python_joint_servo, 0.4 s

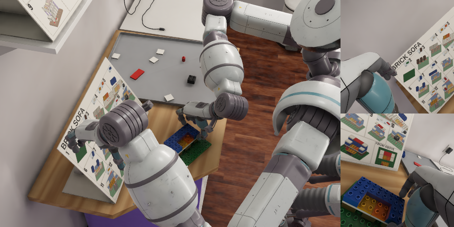R joints 130 -3 -97 123 61 -114 139, 483 214 50, 10 1 -99, 95 -28 9, 39, tips 22 16 149, 24 96 139, 9 55 79. L joints 52 76 27 108 79 -100 12, 579 605 302, 0 0 -100, -100 0 0, 119, tips 21 14 152, 30 -130 154, 6 -130 154. Torso joints 290. Base. Camera 107 1064 1183, 32 -58 -75, -87 -49 1
right.servo_j([2.262, -0.053, -1.696, 2.149, 1.062, -1.985, 2.428])
right.gripper.move(0.039)
right.move_thumb(0.022, 0.016, 0.149)
right.move_index(0.024, 0.096, 0.139)
right.move_middle(0.009, 0.055, 0.079)
left.servo_j([0.913, 1.325, 0.471, 1.889, 1.383, -1.740, 0.203])
left.gripper.move(0.119)
left.move_thumb(0.021, 0.014, 0.152)
left.move_index(0.030, -0.130, 0.154)
left.move_middle(0.006, -0.130, 0.154)
torso.move(0.290)
base.move(0.000, 0.000, 0.000)

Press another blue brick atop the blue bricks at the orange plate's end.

right.servo_j([2.378, 0.017, -1.697, 2.215, 1.127, -1.884, 2.384])
right.gripper.move(0.045)
right.move_thumb(0.019, 0.013, 0.154)
right.move_index(0.021, 0.103, 0.153)
right.move_middle(0.009, 0.055, 0.085)
left.servo_j([0.914, 1.326, 0.470, 1.891, 1.383, -1.740, 0.205])
